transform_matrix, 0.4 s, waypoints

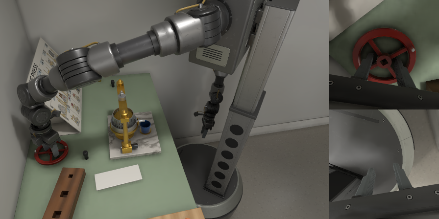R 83 -173 397, 3 24 -97, 47 -86 -19, 40. L 506 594 775, 1 0 -100, -100 5 -1, 46. Base. Camera -151 946 1572, 32 -68 -66, -88 -47 6
right matrix: 0.881 0.473 0.030 0.083 0.454 -0.860 0.235 -0.173 0.137 -0.193 -0.972 0.397; gripper: 0.040
left matrix: -0.052 -0.999 0.007 0.506 -0.999 0.052 -0.003 0.594 0.003 -0.007 -1.000 0.775; gripper: 0.046
base: 0.000 0.000 0.000

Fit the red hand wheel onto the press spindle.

right matrix: 0.881 0.473 0.030 0.082 0.454 -0.860 0.235 -0.173 0.137 -0.193 -0.971 0.397
left matrix: -0.052 -0.999 0.007 0.506 -0.999 0.052 -0.002 0.595 0.002 -0.008 -1.000 0.775; gripper: 0.021
